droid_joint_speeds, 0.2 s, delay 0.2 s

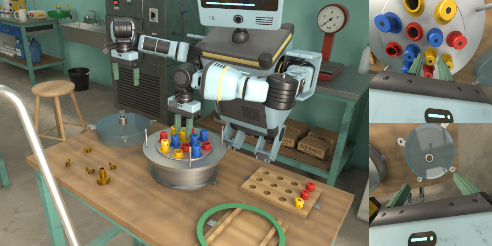R joints 132 63 -81 109 -75 109 -131, 444 -338 1096, 0 0 -100, 0 -100 0, 110. L joints 122 14 -88 88 -84 93 -105, 502 15 993, 0 -1 -100, 1 -100 1, 37. Torso joints 412. Base. Camera 1315 649 1522, -71 -55 -43, -62 79 1

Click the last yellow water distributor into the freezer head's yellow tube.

[-0.01, -0.01, 0.00, 0.00, 0.00, 0.00, 0.01, 0.00, 0.18, 0.15, 0.16, 0.04, 0.17, 0.23, -0.07, 0.66, 0.002, 0.000, 0.000, 0.00]
